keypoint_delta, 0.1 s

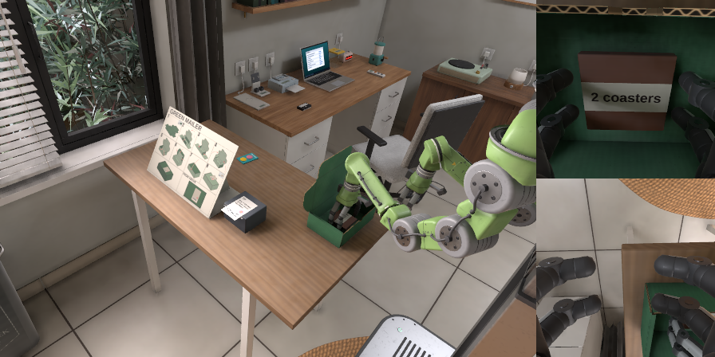R 574 838 994, -7 100 6, -68 0 -74, 44, tips 19 -30 131, 18 30 130, -18 30 131, -18 -29 130. L 351 924 999, 0 100 0, -70 0 -72, 91, tips 19 53 147, 18 -53 147, -18 -53 147, -18 53 147. Base. Camera 953, 4 60 80, 100 -7 0

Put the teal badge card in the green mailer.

R500500500503500504497500497t500500500i500500500m500500500r500500500 L500479500496499497503499503t500500500i500500500m500500500r500500500
